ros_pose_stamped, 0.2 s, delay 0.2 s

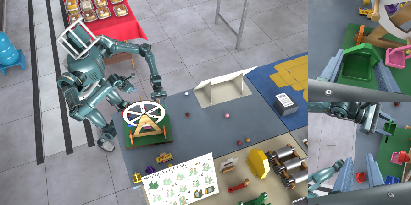R 487 -100 385, 15 53 -84, 86 -49 -16, 22. L 631 -31 143, 44 -67 -60, -83 -55 1, 52. Base. Camera 1179 -966 1631, -33 51 -79, 90 43 -9
right_pose: {position: {x: 0.4868, y: -0.1003, z: 0.3848}, orientation: {x: -0.839, y: -0.462, z: -0.200, w: 0.204}}
right_gripper: {position: 0.0224}
left_pose: {position: {x: 0.6315, y: -0.0310, z: 0.1435}, orientation: {x: 0.788, y: -0.421, z: 0.394, w: 0.215}}
left_gripper: {position: 0.0517}
base: {forward: 0.0000, left: 0.0000, turn_left: 0.000}

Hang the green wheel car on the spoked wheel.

right_pose: {position: {x: 0.4867, y: -0.1001, z: 0.3849}, orientation: {x: -0.839, y: -0.462, z: -0.200, w: 0.204}}
left_pose: {position: {x: 0.6443, y: -0.0631, z: 0.1588}, orientation: {x: 0.781, y: -0.429, z: 0.398, w: 0.218}}
left_gripper: {position: 0.0478}
